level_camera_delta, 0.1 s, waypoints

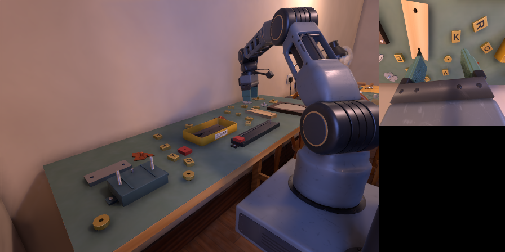R 284 212 932, 10 99 -9, -60 -1 -80, 76. Base. Camera 316, -2 35 94, 100 5 0

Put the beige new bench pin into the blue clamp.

R540520540507525506500 B500500500
